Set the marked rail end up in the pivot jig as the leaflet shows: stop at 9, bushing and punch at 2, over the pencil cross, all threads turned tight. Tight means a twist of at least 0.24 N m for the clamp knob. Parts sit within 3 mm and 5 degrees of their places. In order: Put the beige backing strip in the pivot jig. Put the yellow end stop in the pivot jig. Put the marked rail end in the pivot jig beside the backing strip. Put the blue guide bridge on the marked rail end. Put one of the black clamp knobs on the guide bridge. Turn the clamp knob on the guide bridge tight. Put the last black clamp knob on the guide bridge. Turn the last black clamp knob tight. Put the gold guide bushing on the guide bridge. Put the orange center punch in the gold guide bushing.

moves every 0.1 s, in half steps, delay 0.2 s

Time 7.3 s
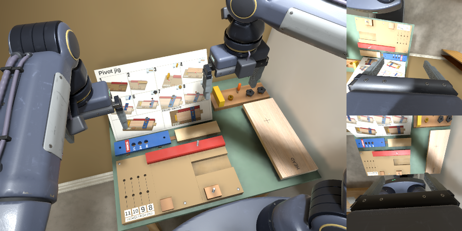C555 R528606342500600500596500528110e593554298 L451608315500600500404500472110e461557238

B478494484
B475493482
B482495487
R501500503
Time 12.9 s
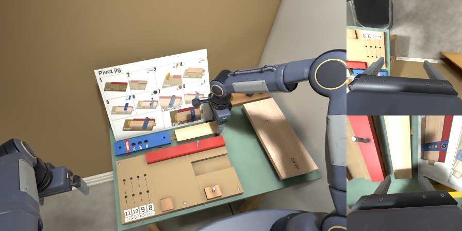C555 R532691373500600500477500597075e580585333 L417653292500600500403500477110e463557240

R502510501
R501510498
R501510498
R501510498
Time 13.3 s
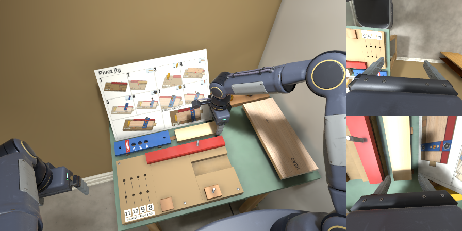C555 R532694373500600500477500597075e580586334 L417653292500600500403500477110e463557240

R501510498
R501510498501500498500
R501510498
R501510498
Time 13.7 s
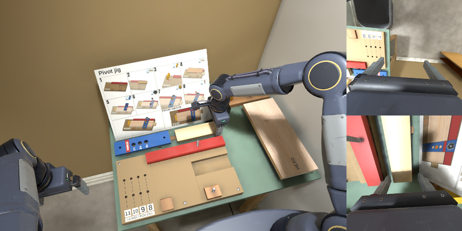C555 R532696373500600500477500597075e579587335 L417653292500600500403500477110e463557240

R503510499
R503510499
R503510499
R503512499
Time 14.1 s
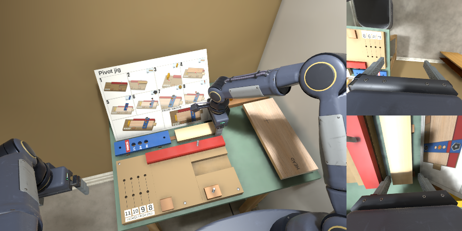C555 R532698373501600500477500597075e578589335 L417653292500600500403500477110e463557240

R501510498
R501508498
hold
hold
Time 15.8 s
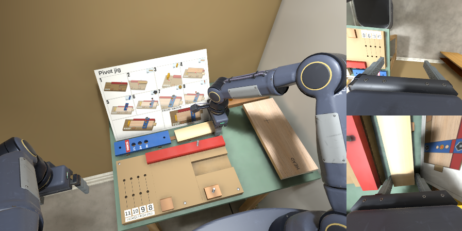C555 R532701373501600499477501597060e578590336 L417653292500600500403500477110e463557239

hold
hold
R504496493
hold
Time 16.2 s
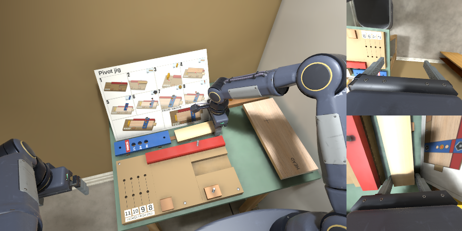C555 R532701373501600499477501597060e578590336 L417653291500600500403500477110e464557239

R502498497
hold
R503498499
hold
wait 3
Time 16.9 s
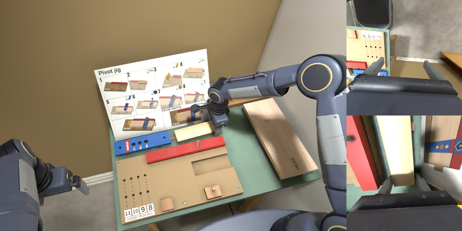C555 R532701373501600499477501597060e578591337 L417653292500600500403500477110e463557240

hold
hold
hold
R503498499500500500510
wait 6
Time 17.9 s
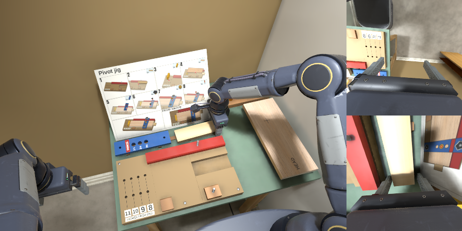C555 R532701373501600499477501597070e578591337 L417653292500600500403500477110e463557240

R499496497502496501500
R497492493502492501460
R497490493502492501460
R499494497502496501460
hold
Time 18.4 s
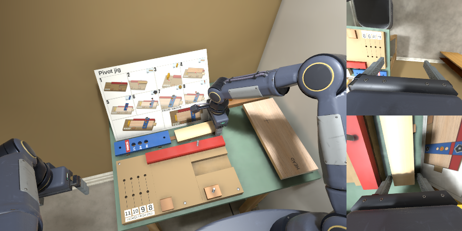C555 R531700373500600500473500596070e578590336 L417653292500600500403500477110e463557240

hold
R503498499500500500460
R503498499500500500490
R501500498500500500490
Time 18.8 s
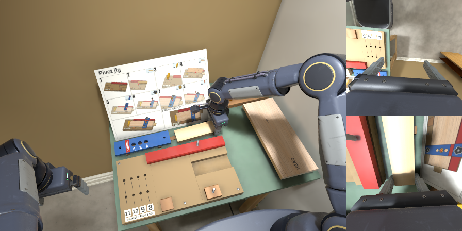C555 R531699373500600500472500596055e578589336 L417653292500600500403500477110e463557240

R502500497500500500490
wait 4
R501470498
R502442497
R503420495
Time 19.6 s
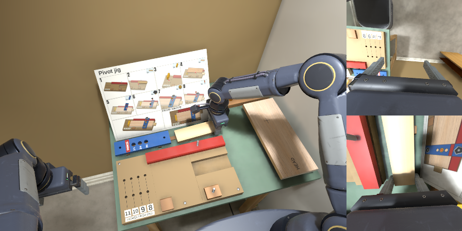C555 R531699373500600500472500596054e578589336 L417653292500600500403500477110e463557240

R508418486
R521432461499502502500
R534456432
R543480414500504500500
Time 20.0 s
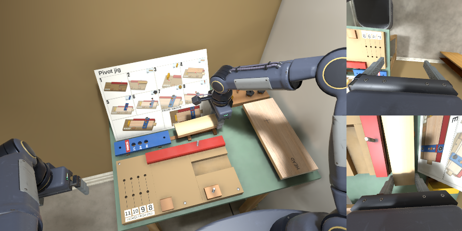C555 R532683371500600500472500596054e582582331 L417653292500600500403500477110e463557240

R547492404500504500500
R548498403
R547504407498502499500
R539528421498504499500
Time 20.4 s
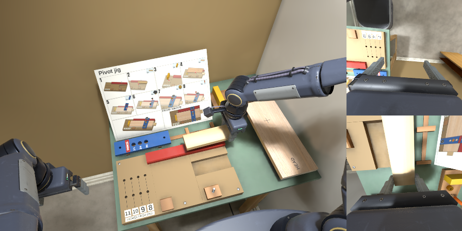C555 R541679352500600501475499597054e590570320 L417653291500600500403500477110e463557240

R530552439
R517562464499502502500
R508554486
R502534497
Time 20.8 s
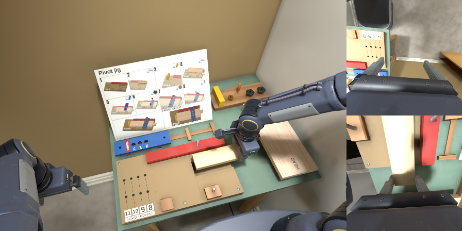C555 R548687337501600500476500597054e592566315 L417653291500600500403500477110e463557240

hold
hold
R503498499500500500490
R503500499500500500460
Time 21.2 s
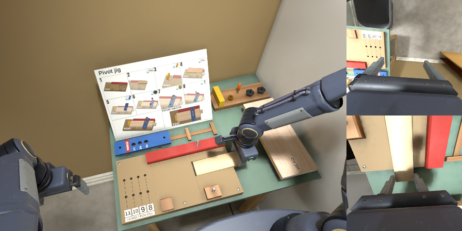C555 R549693336500600500477500597044e588569318 L417653292500600500403500477110e463557240

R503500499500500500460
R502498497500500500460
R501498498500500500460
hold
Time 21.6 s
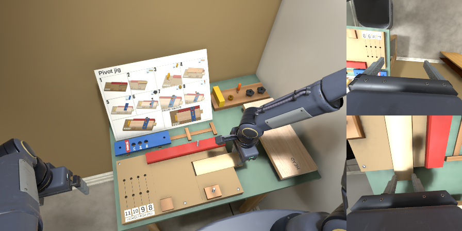C555 R549693337500600500477500597034e588569318 L417653292500600500403500477110e463557240

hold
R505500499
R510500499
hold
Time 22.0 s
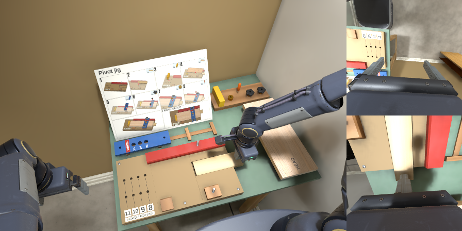C555 R549693337500600500477500597000e588569318 L417653292500600500403500477110e463557240

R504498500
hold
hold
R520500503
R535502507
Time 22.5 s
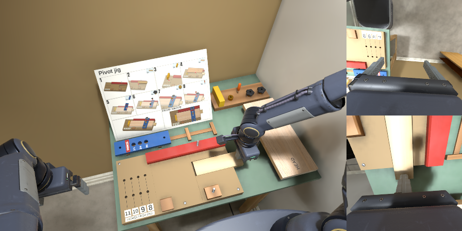C555 R550693337500600500477500597000e589569318 L417653292500600500403500477110e463557240

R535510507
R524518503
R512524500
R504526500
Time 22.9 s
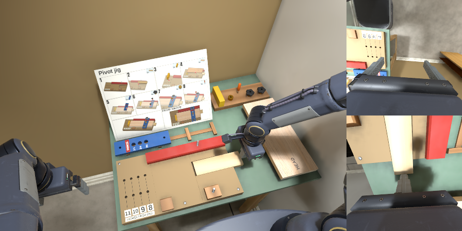C555 R555694338500600500477500597000e592569319 L417653292500600500403500477110e463557240

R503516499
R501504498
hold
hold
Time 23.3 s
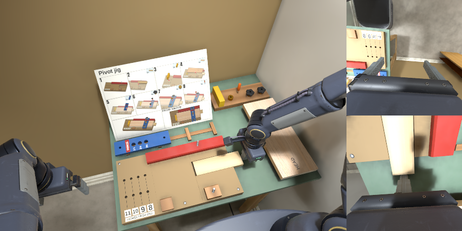C555 R556699339500600500477500597000e590572322 L417653292500600500403500477110e463557240

hold
R498500499
R497500498
R495498497
R493498496
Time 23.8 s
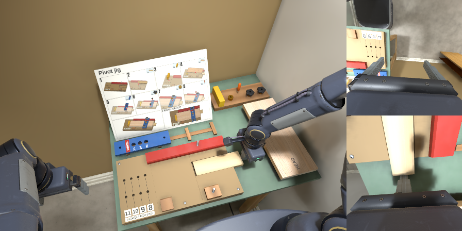C555 R556699338500600500477500597000e590572322 L417653292500600500403500477110e463557240

R493498496
R493500496
R495500497
R495500497
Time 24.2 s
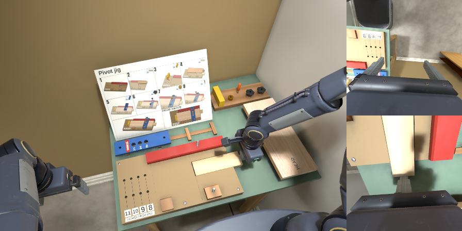C555 R554699338500600500477500597000e589572322 L417653292500600500403500477110e463557240

R497498498
R501498498
hold
hold
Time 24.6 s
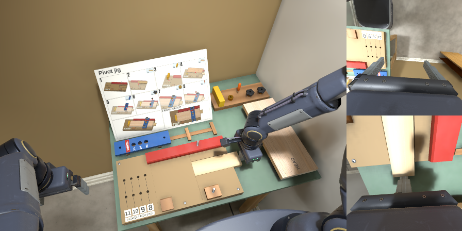C555 R554699338501600500477500597000e588572322 L418653292500600500403500477110e463557240

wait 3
R506492501
R511480502
R512460500
R506442501500500500540
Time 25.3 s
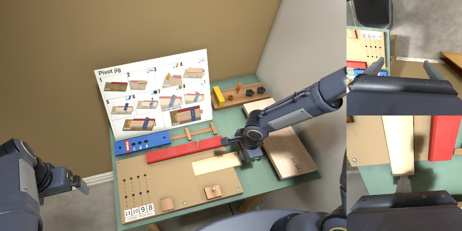C555 R554698338500600500477500597000e589572321 L417653292500600500403500477110e463557240

R498434515500500500540
R493436535500500500540
R487456564500500500540
R480480586500500500540
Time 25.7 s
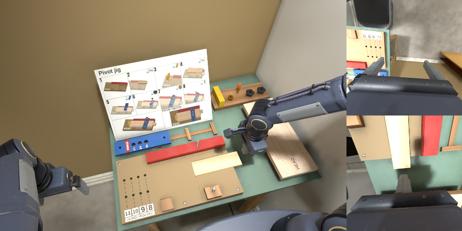C555 R555688339500600500477500597000e596567315 L417653291500600500403500477110e463557240

R478494597500500500540
R479498600500500500540
R480498598500500500540
R479498600502500501540
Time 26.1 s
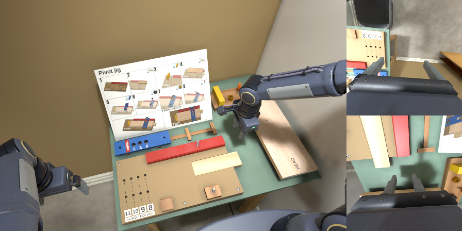C555 R551682357500600500477500597042e596570320 L417653292500600500403500477110e463557240

R479498600502500501539
R478498597
R478496597
R478496597
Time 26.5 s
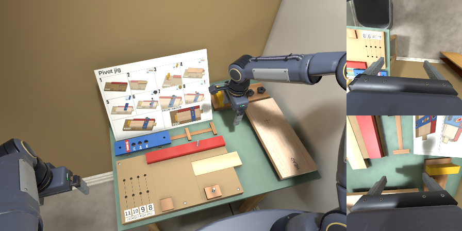C555 R546681381500600499477501597107e591580330 L417653292500600500403500477110e463557240

R480498595
R481498585
R488498563
R492498540
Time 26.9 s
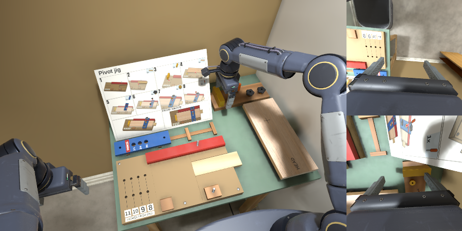C555 R541681401500600499476501597110e584594339 L417653292500600500403500477110e463557240

R497498517
hold
hold
hold
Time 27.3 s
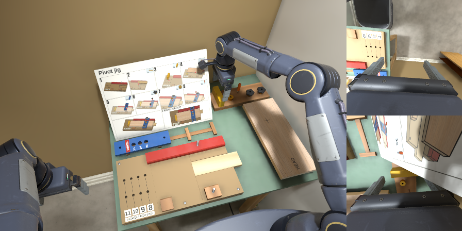C555 R539681409500600499477501597110e578603343 L417653292500600500403500477110e463557240

R503514499
R500530500
R501540498
R501540498
R504538498
